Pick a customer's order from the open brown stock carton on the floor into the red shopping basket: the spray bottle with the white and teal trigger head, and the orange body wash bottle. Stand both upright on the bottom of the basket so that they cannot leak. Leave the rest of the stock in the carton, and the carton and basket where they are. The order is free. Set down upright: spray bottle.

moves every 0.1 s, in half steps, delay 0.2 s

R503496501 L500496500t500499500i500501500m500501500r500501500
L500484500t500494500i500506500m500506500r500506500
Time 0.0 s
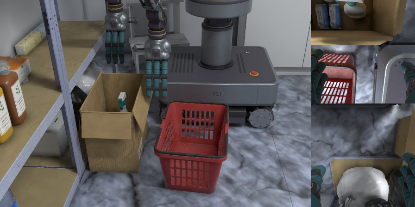C530 R442689730500600501490501400202t500381732i537616735m500616735r463616735e458499770 L499699649501600500510499599201t500620732i537383734m500383734r463383734e474511607

L498464501500496500500t500488500i500512500m500512500r500512500
L489452499500490500500t500489500i500512500m500512500r500512500
L483452499500482500500t500491500i500511500m500511500r500511500
L476458497497476499500t500493500i500511500m500511500r500511500
L474466498497474499500t500494500i500511500m500511500r500511500
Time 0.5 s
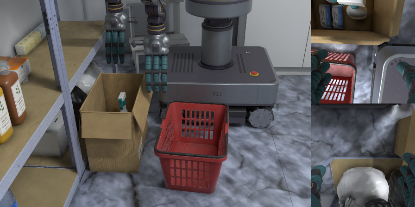C530 R442689730500600501490501400202t500381732i537616735m500616735r463616735e458498770 L497691649500600500505500600182t500607732i537397735m500397735r463397735e474506606

L470474497499472498500t500494500i500511500m500511500r500511500
L469480496499470498500t500493500i500511500m500511500r500511500
L468484498500470500500t500491500i500511500m500511500r500511500
L468488498498470501500t500491499i500511500m500511500r500511500
L469488496498472501500t500491499i500511500m500511500r500511500
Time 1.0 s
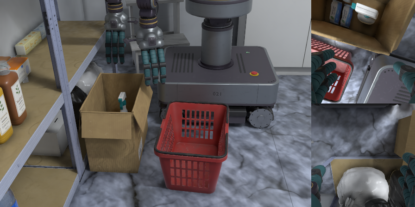C530 R442689730500600501490501400202t500381732i537616735m500616735r463616735e458499770 L488684648502600500475501597151t500596733i537416735m500416735r463416735e473495605

L470488499500472500500t500491499i500511500m500511500r500512500
L472490499500472500500t500490500i500512500m500512500r500512500
L472490497498472501500t500489500i500512500m500512500r500512500
L469488496497472499500t500488500i500512500m500512500r500512500
L467488496497470499500t500489500i500510500m500510500r500510500
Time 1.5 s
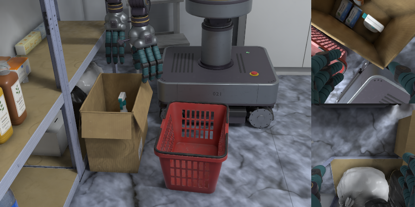C530 R442689730500600501490501400202t500381732i537616735m500616735r463616735e458498770 L481682647503600499451502587123t500583732i537432735m500432735r463433735e473493605

L467488496498470501500t500489500i500505500m500505500r500505500
L470488497498470501500t500489500i500504500m500504500r500503500
L470488497498470501500t500488500i500502500m500502500
L468490498500470500500t500499500i500501500m500501500
L470490497500472500500t500494499i500504499m500504499r500505499
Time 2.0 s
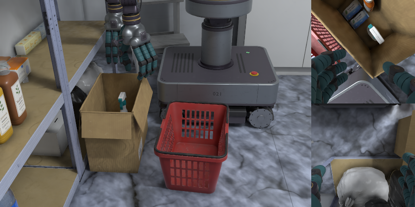C530 R442689730500600501490501400202t500381732i537616735m500616735r463616735e458498770 L472680646504600498427504569095t500567732i537444735m500444735r463443735e471489607

L472490497498474501500t500497500i500501500m500501500r500501500
L472492497498472501500t500495500
L470494497497472499500i500501500m500501500r500500501e496504506
L469498496497472499500t500492499i500504499m500504499r500504499e496508506
L470504497498470501500t500498500i500499500m500499500r500499500
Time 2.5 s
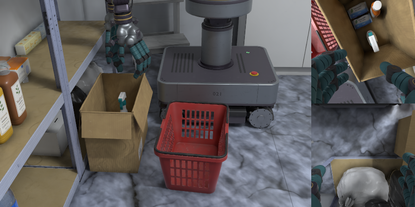C530 R442689730500600501490501400202t500381732i537616735m500616735r463616735e458498770 L463679645506600499411506545086t500560732i537445735m500445735r463445735e470487608

L470512497498472501500
R500496500 L474520498498474501500
L476532497498476501500
L480542496499480503500
L487544498501488502500
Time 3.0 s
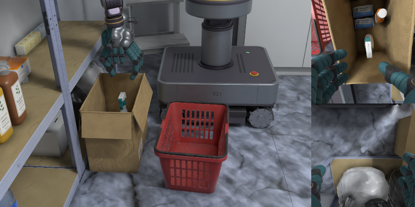C530 R442689730500600501490501400202t500381732i537616735m500616735r463616735e458498770 L455683645508600499402508520084t500557732i537445735m500445735r463445735e469491610

L494538500499494503500
L498522501
L500506500
hold
hold
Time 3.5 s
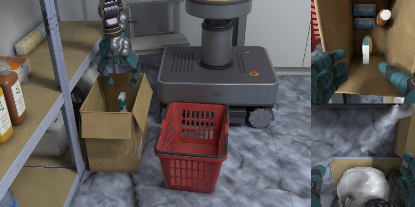C530 R442689730500600501490501400202t500381732i537616735m500616735r463616735e458498770 L452693644508600499401508511084t500557732i537445735m500445735r463445735e469502611

hold
hold
hold
L503494503
hold
L501494502
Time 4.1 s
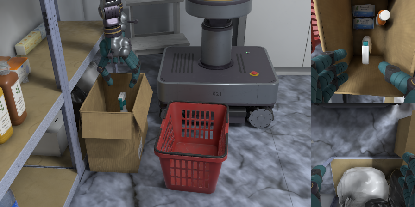C530 R442689730500600501490501400202t500381732i537616735m500616735r463616735e458498770 L452693644507600499401507511084t500557732i537445735m500445735r463445735e469502611

hold
hold
L500510500t500497500i500503500m500503500r500503500
L500524500t500492500i500508500m500508500r500509500
L500530500t500488500i500512500m500512500r500512500
L499528498501498502500t500488500i500512500m500512500r500513500
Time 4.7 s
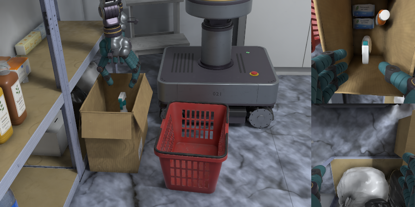C530 R442689730500600501490501400202t500381732i537616735m500616735r463616735e458498770 L452694644507600499401507511083t500557732i537445735m500445735r463445735e469503611

L499528498t500488500i500512500m500512500r500513500
L499528498t500498500i500501500m500501500r500501500
L500526500t500492498i500504499m500504499r500504499
L500520500t500496500i500505500m500505500r500504500
L500520500i500505500m500505500
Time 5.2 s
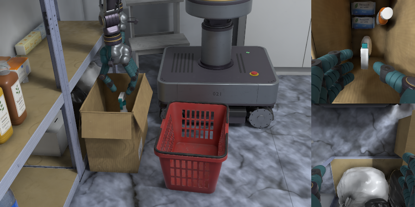C530 R442689730500600501490501400202t500381732i537616735m500616735r463616735e458498770 L452703644507600500401507510053t500542732i537461735m500461735r463462735e470512613

L500520500i500501500m500501500r500501500
L502520499t500491498i500504499m500504499r500505499
L502518499t500499500i500501500m500501500r500501500
L500518500t500497500i500502500m500502500r500502500
L501516502t500503501i500499500m500499500r500498500
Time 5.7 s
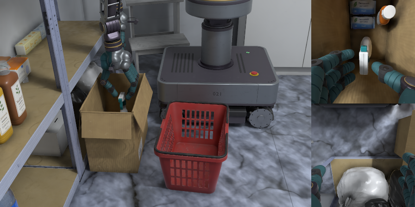C530 R442689730500600501490501400202t500381732i537616735m500616735r463616735e458498770 L452710643507600499401507510040t500535731i537466734m500466734r463467734e471519615

L501508502
Li500499500m500499500
hold
L501496502500500500500t500498500i500502500m500502500r500502500
Lt500492500i500507500m500507500r500508500
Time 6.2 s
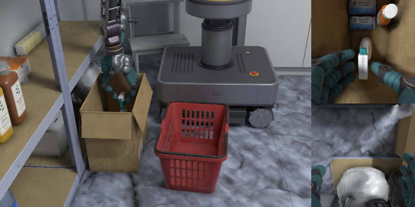C530 R442689730500600501490501400202t500381732i537616735m500616735r463616735e458498770 L451714643507600499401507510042t500537732i537466734m500466734r463466734e472522616

Lt500489500i500511500m500511500r500511500
Lt500489500i500511500m500511500r500512500
Lt500499500i500499500m500499500r500501500
Lt500496498i500501499m500501499r500502499
Lt500489495i500504498m500504498r500505497
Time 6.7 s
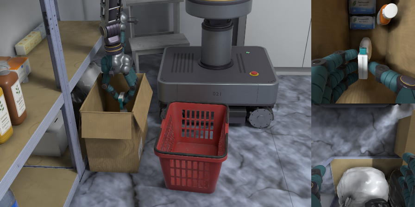C530 R442689730500600501490501400202t500381732i537616735m500616735r463616735e458498770 L451714644507600499401507511022t500527732i537476734m500476734r463477735e472522616

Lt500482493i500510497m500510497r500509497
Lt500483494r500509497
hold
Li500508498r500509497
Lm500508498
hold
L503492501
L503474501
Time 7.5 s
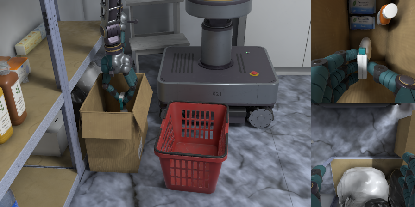C530 R442689730500600501490501400202t500381732i537616735m500616735r463616735e458498770 L451714644507600499401507511018t500524730i537477734m500477734r463477734e471522616

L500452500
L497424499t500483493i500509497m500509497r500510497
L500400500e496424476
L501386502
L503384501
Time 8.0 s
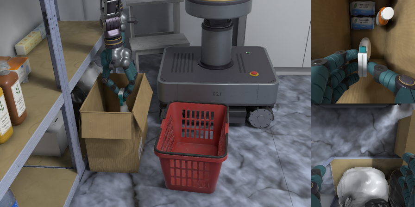C530 R442689730500600501490501400202t500381732i537616735m500616735r463616735e458498770 L452703643506600499401506510018t500524731i537477734m500477734r463478734e470514614

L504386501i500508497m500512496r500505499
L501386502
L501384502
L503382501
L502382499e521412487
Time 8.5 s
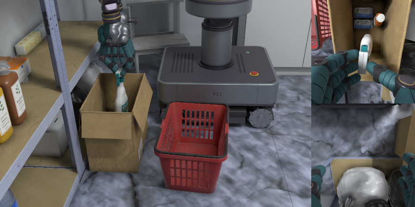C530 R442689730501600501490501400202t500381732i537616735m500616735r463616735e458499770 L451671644506600500401506510018t500522730i537478733m500476735r463481733e471481608

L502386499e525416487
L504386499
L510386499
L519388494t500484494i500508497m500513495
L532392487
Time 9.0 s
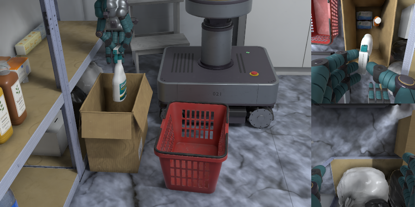C530 R442689730501600501490501400202t500381732i537616735m500616735r463616735e458499770 L452641643506600500401506510018t500522730i537478733m500476735r463482733e478453605

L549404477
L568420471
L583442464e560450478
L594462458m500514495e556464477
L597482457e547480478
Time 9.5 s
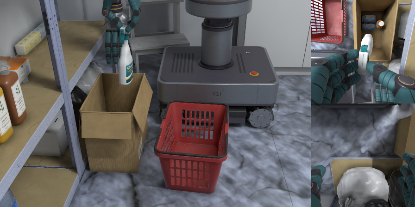C530 R442689730500600501490501400202t500381732i537616735m500616735r463616735e458499770 L467619637506600499401506510018t500522731i537478733m500476735r463481733e494430602

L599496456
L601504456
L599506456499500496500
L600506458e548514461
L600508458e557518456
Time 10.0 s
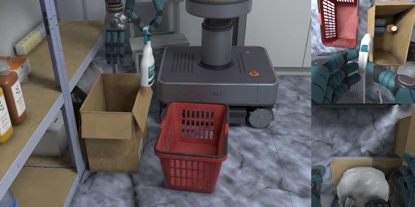C530 R442689730500600501490501400202t500381732i537616735m500616735r463616735e458499770 L490618625506600500401506510018t500522731i537478733m500476735r463481733e505426596

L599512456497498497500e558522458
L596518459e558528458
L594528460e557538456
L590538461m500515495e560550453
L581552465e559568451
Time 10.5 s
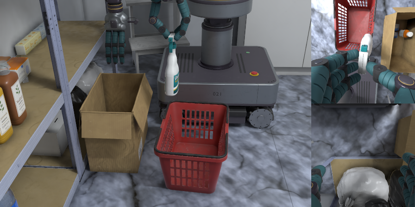C530 R442689730500600501490501400202t500381732i537616735m500616735r463616735e458499770 L519625612508600499401508510018t500522731i537478733m500476735r463481733e526433579

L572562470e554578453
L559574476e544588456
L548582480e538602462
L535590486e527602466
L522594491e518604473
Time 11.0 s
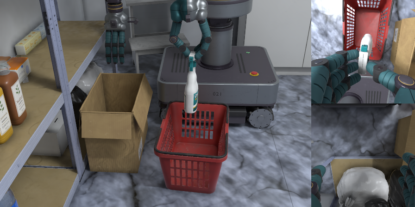C530 R442689730500600501490501400202t500381732i537616735m500616735r463616735e458499770 L538646604509600500401509510018t500522731i537479733m500476735r463481733e541455566

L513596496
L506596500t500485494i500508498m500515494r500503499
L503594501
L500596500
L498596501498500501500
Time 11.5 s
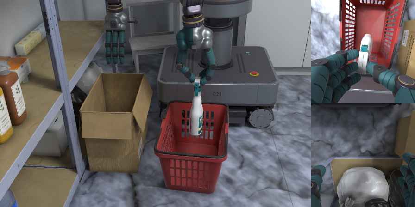C530 R442689730500600501490501400202t500381732i537616735m500616735r463616735e458499770 L541676602509600500401509510018t500523731i537479734m500476735r463481733e543486562

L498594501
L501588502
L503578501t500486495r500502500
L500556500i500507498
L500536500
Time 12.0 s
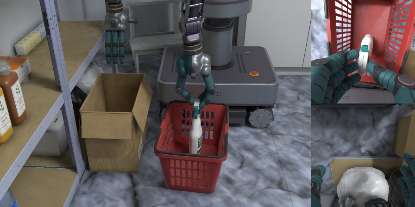C530 R442689730500600501490501400202t500381732i537616735m500616735r463616735e458499770 L541701602510600500401510510018t500523731i537479734m500476735r463481733e541508564

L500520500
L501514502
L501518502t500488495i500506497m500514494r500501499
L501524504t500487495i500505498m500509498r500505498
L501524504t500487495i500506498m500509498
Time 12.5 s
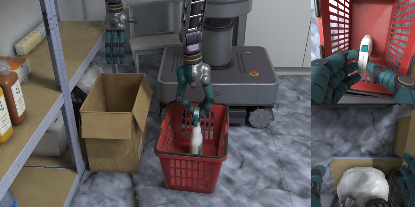C530 R442689730500600501490501400202t500381732i537616735m500616735r463616735e458499770 L541710602509600499401509510018t500522731i537479734m500476734r463481734e541518567

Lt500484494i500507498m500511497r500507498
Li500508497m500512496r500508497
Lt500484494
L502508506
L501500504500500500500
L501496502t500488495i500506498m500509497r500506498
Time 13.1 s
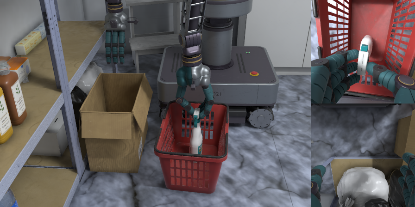C530 R442689730500600501490501400202t500381732i537616735m500616735r463616735e458499770 L541712602509600499401510510018t500521730i537479733m500475735r463480733e540520567

L500496500t500496498i500502499m500503499r500502499
Lt500501500i500499500m500499500r500499500
L503496501t500501500i500499500m500499500r500498500
Lt500501500i500498500m500498500r500498500
Lt500502500i500498500m500498500r500497500
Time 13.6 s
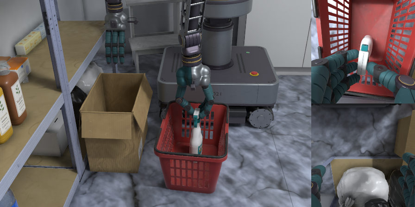C530 R442689730500600501490501400202t500381732i537616735m500616735r463616735e458499770 L541712602510600499401510510022t500523730i537478734m500473735r463479733e540520567

Lt500507500i500494500m500495499r500493500
Lt500512501i500492501m500494500r500491501
Lt500511501i500493501m500496500r500492501
Lt500506501
Li500498500
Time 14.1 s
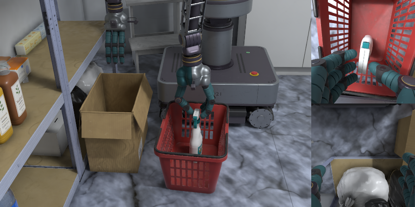C530 R442689730500600501490501400202t500381732i537616735m500616735r463616735e458499770 L541712602510600499401510510038t500533731i537470734m500467735r463470734e540520567

hold
Li500499500
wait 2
L500474500t500506500i500494500m500494500r500493500
L500446500t500508500i500491500m500492500r500491500
L498420501m500493500
L494406502503498501500t500504500r500496500
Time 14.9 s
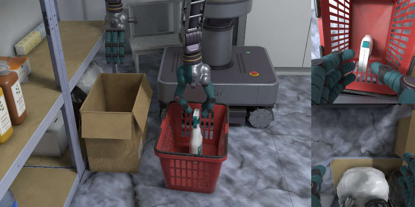C530 R442689730500600501490501400202t500381732i537616735m500616735r463616735e458499770 L541706601509600499401510510049t500540732i537463735m500462735r463463734e541515566

L479400501503492501500
L461406503503484501500
L432428506505478503500
L411450506508472504500e449452511
L399472506508468504500e441470513
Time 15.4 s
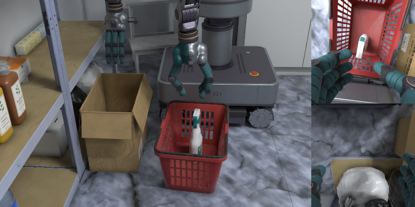C530 R442689730500600501490501400202t500381732i537616735m500616735r463616735e458499770 L534684602508600500400508502056t500543732i537459735m500459735r463459734e540496563

L392484504508468504500e439484518
L392492506508468506500e441494518
L389488503504468507500
L397496507504466507500
L392488504504466507500
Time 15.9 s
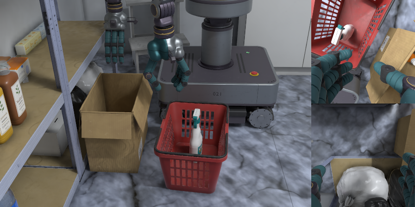C530 R442689730500600501491501400202t500381732i537616735m500616735r463616735e458498770 L506679603502600508404505472056t500544732i537459735m500459735r463459734e527487566

L396492505506468506500
L394492506504468507500
L394492506504468507500
L394492506505468509500
L396494505505468509500e482524510
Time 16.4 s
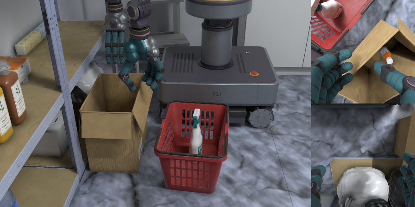C530 R442689730500600501490501400202t500381732i537616735m500616735r463616735e458499770 L473678605494599514420503440056t500544732i537459735m500459735r463459734e510486574

L398500504504468507500e486534509
L398512503504468507500e485548511
L402532503504470507500e480564517
L411550500503472509500e478576522
L425566502501476508500e481594525
